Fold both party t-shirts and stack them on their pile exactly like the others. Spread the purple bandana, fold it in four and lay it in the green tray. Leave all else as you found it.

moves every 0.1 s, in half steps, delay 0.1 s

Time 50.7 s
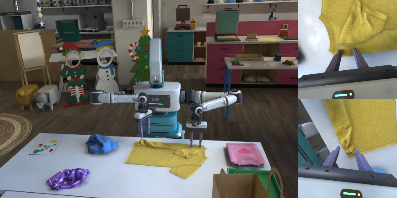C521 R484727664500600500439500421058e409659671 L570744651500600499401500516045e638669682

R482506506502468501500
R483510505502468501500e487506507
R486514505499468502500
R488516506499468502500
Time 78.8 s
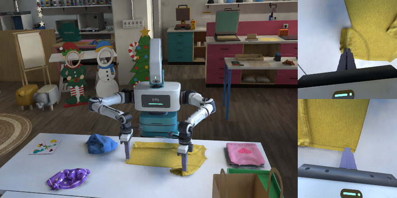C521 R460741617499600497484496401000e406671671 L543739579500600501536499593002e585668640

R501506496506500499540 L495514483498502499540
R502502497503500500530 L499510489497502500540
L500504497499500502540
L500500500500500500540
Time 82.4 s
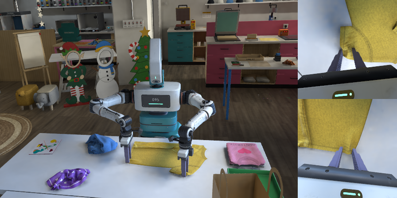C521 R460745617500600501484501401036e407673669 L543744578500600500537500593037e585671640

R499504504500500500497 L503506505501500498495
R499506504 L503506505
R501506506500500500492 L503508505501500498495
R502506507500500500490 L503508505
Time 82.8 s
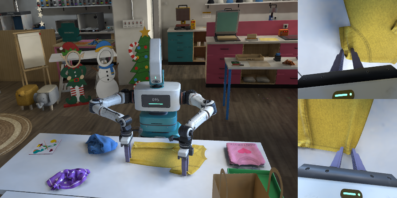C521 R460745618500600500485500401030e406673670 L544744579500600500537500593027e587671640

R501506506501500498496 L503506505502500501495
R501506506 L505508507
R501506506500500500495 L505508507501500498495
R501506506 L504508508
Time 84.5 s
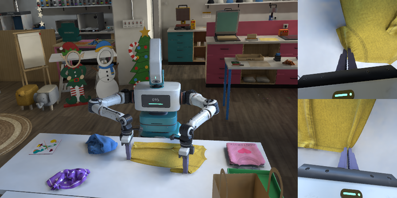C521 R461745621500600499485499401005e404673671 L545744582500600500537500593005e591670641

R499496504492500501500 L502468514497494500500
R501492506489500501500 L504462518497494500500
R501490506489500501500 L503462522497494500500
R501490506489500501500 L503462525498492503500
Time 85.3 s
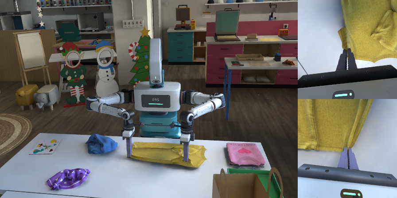C521 R461741624497599483485483403005e400670675 L547729592499600495528505596005e601662647

R501492508489500501500 L505476539499494502500
R503492510490500503500 L506478541497494500500
R501492508490500503500 L506482541497494500500
R500494510489500501500 L505484542499494502500
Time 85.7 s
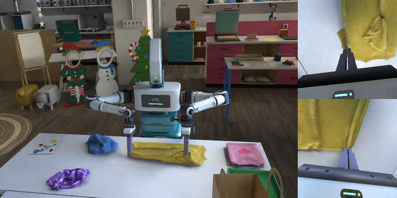C521 R461739626496597475485475404005e398669677 L548724601498600492523508597005e608659651

R501496511490500500500 L505486542499494502500
R501496511490500503500 L507490543499494502500e526490523
R501496511490500503500 L505494545499494502500
R501496511489500501500 L505498545497494500500
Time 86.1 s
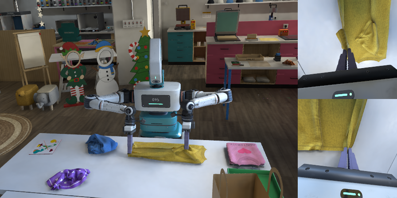C521 R462738628495594468486467407005e396669679 L549722610497599490519510598005e614658656

R500496510489500501500 L507502543497494500500
R501498508489500501500 L507504543499494502500
R503498510490500503500 L505506545499494502500
R501498511490500503500e502492501 L505506545497494500500
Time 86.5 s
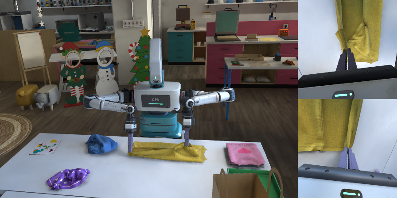C521 R462738630494591460486459410005e395668680 L551722620497599488514513598005e620658661

R501498511488500503500 L507508543497494500500
R501502511488500503500 L506514541499494502500
R503504510489500501500 L505520539499492502500
R501504508489500501500 L505526539497492500500e516506515
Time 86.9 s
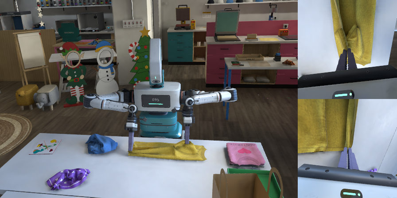C521 R462737633492587452487451414005e395668680 L552725630497599485509515598005e624660665

R499504507489500501500 L506528535497494500500e516506515
R499504507488500503500 L505532532498494503500e512510514
R502504507486500502500 L503536528496492502500
R501506506486500502500 L504534521497492500500
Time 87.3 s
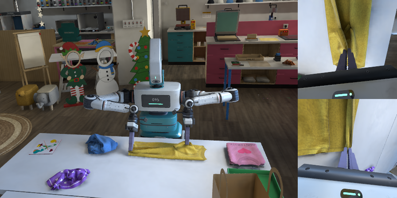C521 R463738635491582444488443419005e395669680 L553731637497598482503518598005e628662668

R499506504489500501500 L502532517499494502500
R500506503492500501500 L501526511499496502500
R502504501 L501518508
R500502500497500500500 L500510503500498500500
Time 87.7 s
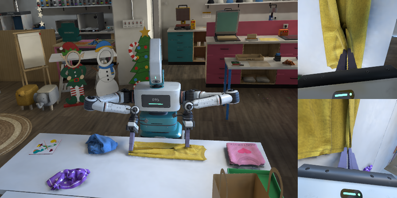C521 R463739635490577437488437424005e396671678 L554738641497598480499520598005e629664669

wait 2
R500500500
hold
L500498500
R500498500502500501500 L499492494
R500498497503500500500 L497484488500502500500
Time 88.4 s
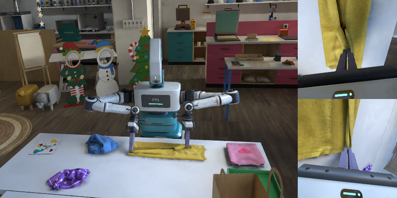C521 R463740635490577437488436424005e396671678 L554738641497598480498520598005e629665669

R500498497506500499500 L496474479501504498500
R498496496507500498500 L495466473502506497500
R499496494508500499500 L496462466504506498500
R499496492510500500500 L494462462504506498500
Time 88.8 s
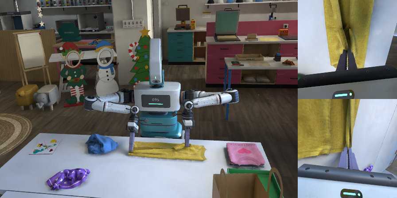C521 R463739635490580440488439421005e396670679 L553733637498598481501519598005e628663667

R499498492511500499500 L495466458504508498500
R497498490512500497500 L493470454504508498500
R499500489512500497500 L492478448504508498500e473482479
R499500489512500497500 L492488445504510498500
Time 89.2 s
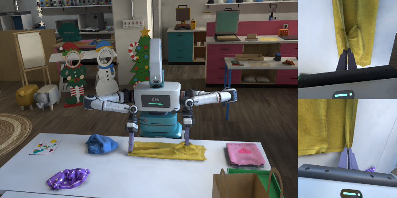C521 R462738633491585447487447416005e395669680 L552725627498599485507515599005e623660664

R499500489514500498500 L492496445504510498500
R500502487517500498500 L492500445504510498500
R498502486517500498500 L493502444504510498500
R498502486517500498500e507492495 L493502444504510498500
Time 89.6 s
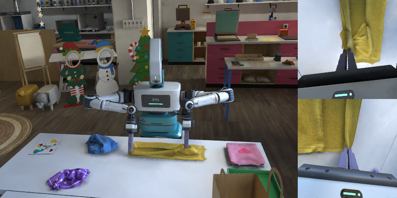C521 R462739630493590457486457411005e395668680 L550724615499599490515511598005e617658658

R500502487517500498500 L492504445504512498500
R498502486517500498500 L492506445504512498500
R498502486518500496500 L493510444504510498500
R498504486518500496500 L494514447504510498500e459502475
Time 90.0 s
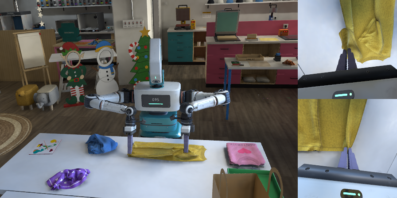C521 R462739627494595469485469406005e397667678 L548725603499600494524506597005e609659652

R498506486517500498500 L493522451504510498500
R498506486515502497500 L495532455503508500500
R497508488514500498500 L496536464503506500500
R497508490511500499500 L496534469503506500500
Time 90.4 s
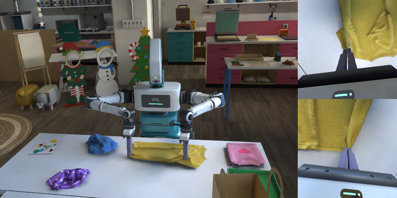C521 R461740624497598482484482403005e400669675 L546730592500600498531502595005e599661646

R499506492508500499500 L497528478
R499504494506500499500 L498520486500504500500
R500502497503500500500 L499510492
hold
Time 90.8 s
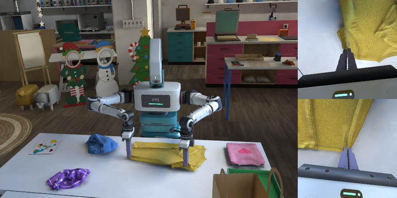C521 R461742622498599490484489402005e402670674 L546736587500600500534500594005e595665643

hold
hold
hold
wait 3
L501494506
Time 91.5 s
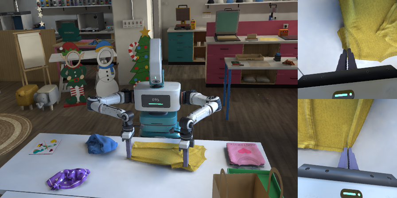C521 R461742622498599490484490402005e402670673 L546736586500600500534500594005e595666643

R500498503497500500500 L501486511500498500500
R501496506492500501500 L502476517497494500500
R501494506489500501500 L502472524496494502500
R501494506489500501500 L504472531496494502500
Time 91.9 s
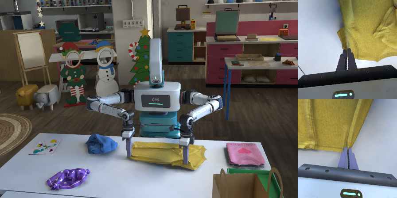C521 R461741623497599486484485402005e401670674 L546732589500600498532502595005e597664645

R502496507488500503500 L506472535494494501500e534480522
R501496508485500503500 L506476541494492501500e536478526
R500496510483500502500 L507482543493490502500
R501498508483500502500e489492511 L507486543492490504500
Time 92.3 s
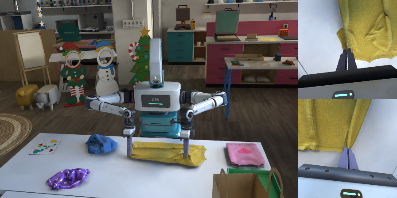C521 R461740624495597475485474405005e399669676 L547727598499600493526507596005e605660649

R501498508483500502500 L507488543490490503500
R501498508485500503500 L508492545492490501500
R501498508485500503500 L507496546490490503500
R501498508485500503500 L507502543490490503500
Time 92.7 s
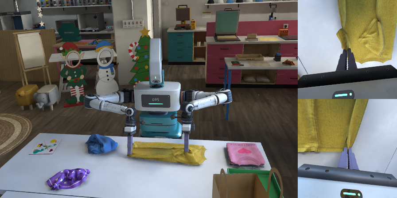C521 R461740626493593463486462409005e397668679 L549725607498599485519515597005e614658655

R500498510483500502500 L507506543492490504500
R500500510483500502500 L507512543491492505500
R501500508486500502500 L505516542489492504500
R501500508486500502500 L506520541489492504500
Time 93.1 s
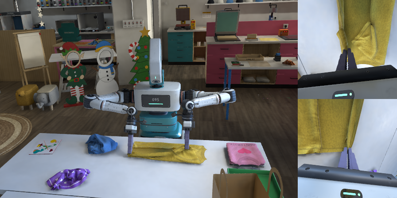C521 R462739629492587451487451414005e395668680 L551726617496597477511524597005e622660662

R501502508485500503500 L506522538490492503500e523506523
R503502510485500503500 L506526538490490503500
R501500508483500502500e507502495 L506528535492490504500
R499502507483500502500 L505528532493492505500
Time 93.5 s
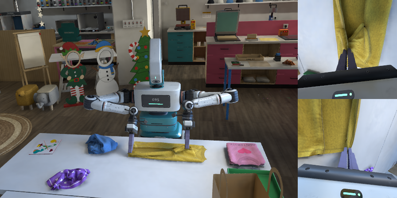C521 R462740630490581442487441420005e396669679 L552732626495595468503532595005e627662667

R501502506485500503500 L503526528493492505500
R502502507490500503500 L502522520495494503500
R501500506493500502500 L503516512
L499508507500498500500
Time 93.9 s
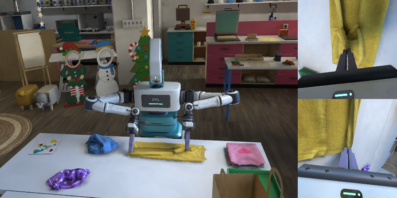C521 R462740632489574434489433427005e397671678 L553737631494593464498536593005e630666669

R500500500498500499500 L499502502
L500500500
hold
R500500500500500500520 L500500500497500500519
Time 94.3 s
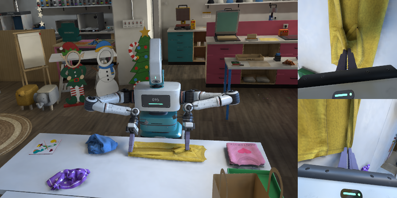C521 R462740632489574433488432427005e397671678 L553738631494593464497536593005e630666669

hold
hold
hold
hold
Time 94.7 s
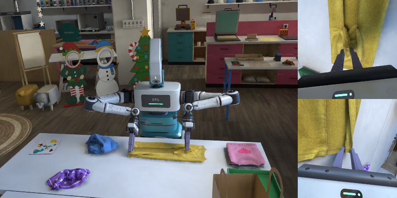C521 R462740632489574433488432427025e397671678 L553738631494593462497537593024e630666669

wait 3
R502500501 L502500501503500500500
R503500510506500499500 L501498511506500499500
R502498520511500499500 L503496522511500499500
R502492527516500500500 L505490532518500496500
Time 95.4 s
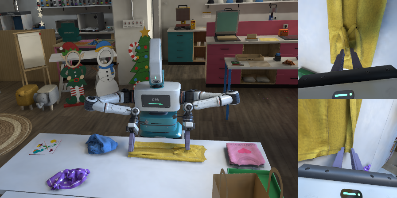C521 R463740633489576435488434425025e397671678 L553737633495594466497534594024e630666670

R504488534521500499500 L507484536524500496500
R506480538527500495500 L508478535522500497500
R506472538531500493500 L508470532521500496500
R504464534534500496500 L507462523521500496500
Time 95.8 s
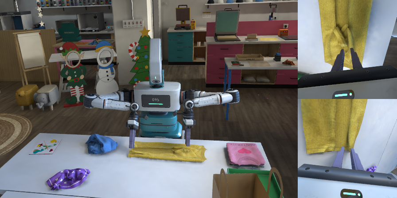C521 R464736641491586449487449415025e396667680 L555733641497598481497519598024e630664670

R504460524534500496508 L507458513520500498508e493478499
R503456515532502495500 L510456500514500498500
R501450511532502495514e503476505 L513454490508500499515
R501446508534500496500e510474500 L517452478508500499500
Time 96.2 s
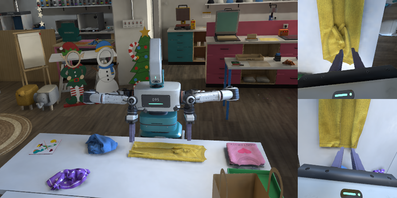C521 R464727646495596472484472405038e395661682 L557723643499600493498507600039e629660670

R501446508531500496505 L522452469507500498504
R502452507527500495500 L522458466506500499500
R502458504521500496500 L519464466504500498500
R500466503514500498500 L514474473
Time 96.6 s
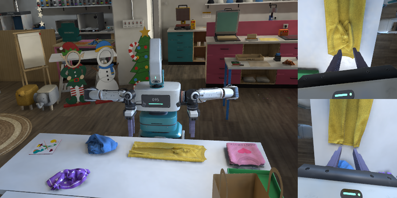C521 R465715647499600494484494401044e397657682 L561713636499600499498501600043e628658670

R500478503511500499500 L509482479501500498500
R500488500 L506490489
L502498497500500500503
L500500500
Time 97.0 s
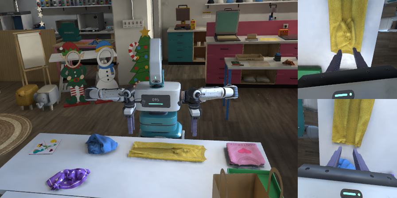C521 R465711648500600501484501401044e399656681 L563710632500600500498500600043e627657669

hold
R500502500
hold
hold
hold
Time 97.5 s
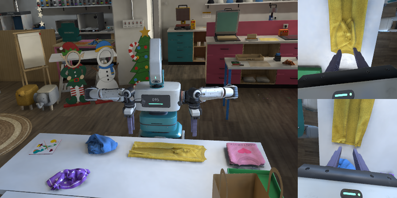C521 R465711648500600501484501401044e399656681 L563710632500600500498500600046e627657669

R500500503500506500500 L492500497500504500500
R499502504500512500503 L483498489502510501500
R498504509500518500500 L474498485502514501500
R499504512500524500504 L466498481503518500500
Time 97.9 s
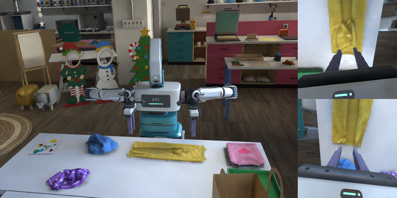C521 R465711648500600501478501402044e399656681 L560710631500600501503499600046e625656667

R499504512500530500500 L459498478503522500500e462480470
R499506512500532500500e495490509 L456496475502524501503
R500508513500532500500 L454496477502526501500
R500508516500532500500 L455498480502526501500
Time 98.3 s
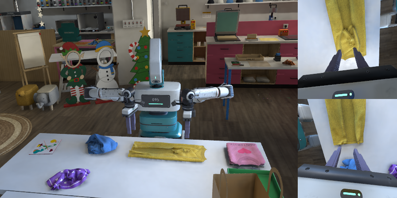C521 R465712651500600500456500410048e397654682 L551709626500600503520497598046e617653661

R500508513500532500500 L454500481502526501500
R500506513500532500503 L454500484503526500500
R500506513500532500500 L453500486503524500500
R501508511500532500500 L452500490502524501500
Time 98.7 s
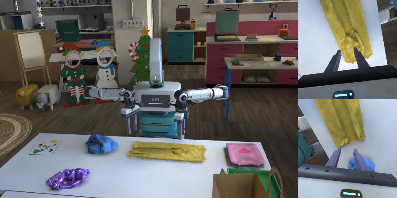C521 R465714654500600500435500424048e396654684 L541709622501600505539495592049e607651654

R504508511500532500500 L454500494502526501500
R504508511500532500500e501490506 L455500495503526502503
R501510511502528501500 L454500497503528502500
R503508510500526500500 L452500500503530502500e458496485
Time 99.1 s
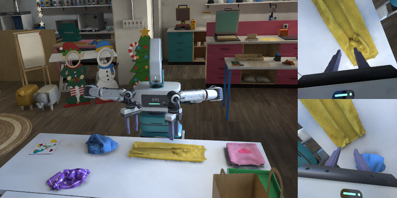C521 R465716657499600500419499442051e396652685 L530709621501600507557493582049e598652649

R504508511501524498500 L450502502503532505500e460498486
R504508511501522498500 L452504503503532505500
R505510509500522500500 L454506504505530504500
R504510508500524500500 L452504506505532504500
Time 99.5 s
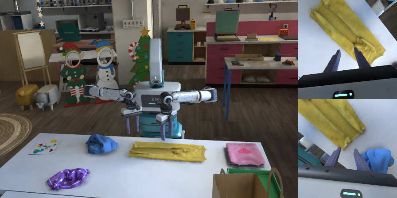C521 R466718659500600501409500458051e396652685 L520710622501599510575493565052e588652646

R504510508500524500500 L449506506503532505500
R505510509500524500500 L448508508503532505500
R505510509500522500500 L448510508505532504500e452502493
R505510507500522500500 L448510508505532504500e449504493
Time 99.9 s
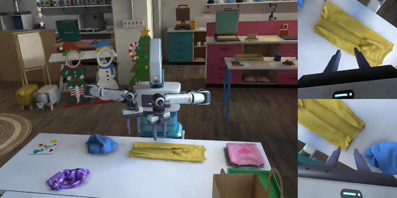C521 R467720661500600501403500475051e397651685 L508711623501599514589493544052e578654643

R505512507500524500500 L447512509502530504500
R507514508500524500500 L446514511503530505500
R505514509500522500500 L443512511503532505500
R504516508500522500500 L443514511505532504500
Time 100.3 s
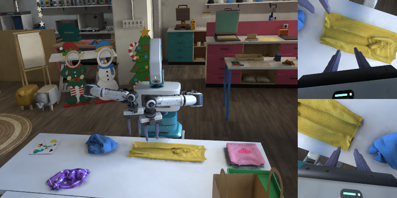C521 R469723662499600501400499493051e397651685 L496714626502599517598495521052e566656641

R505518507500522500500 L439518513503530502500
R506520505500520500500 L433524514502528504500e433512508
R508522506500514500500e505498497 L428532515502522504500e430516511
R508524506500510500500 L425542515502518504500e428526515
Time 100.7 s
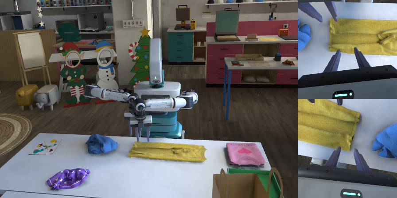C521 R470727664499600501400499509051e398651684 L482718629504598519600497499052e552660642

R506528505500508500500 L429554516502516504500e432532515
R506534505498508499500 L439562513502516504500
R505544504 L460568509500512503500
R503548500500502500500 L481568505
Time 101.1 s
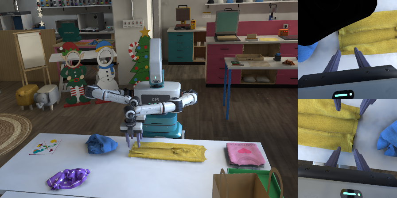C521 R471734665499600500401499515051e400652682 L468731632504598521599499486052e536667646

R501542498 L492556501500502503500
R501530498 L497540500
R500516500 L500520500499500502497
L500506500497498500509
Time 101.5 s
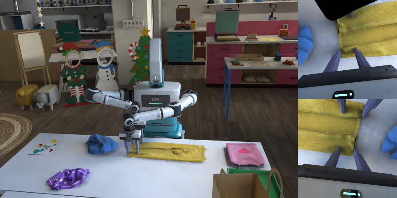C521 R471742665499600501401499516051e401656679 L466742633503598521599500484052e534674646

hold
L500500500500500500500
hold
hold
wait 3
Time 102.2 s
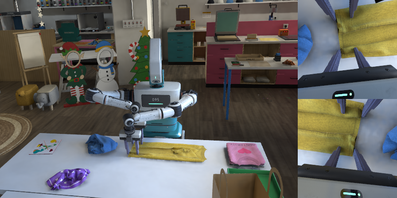C521 R471742665499600500401499516051e400657678 L466742633503598520599500485051e534674646

hold
R510502500 L508500499
R518504499 L517502498
R514502498
L503500500
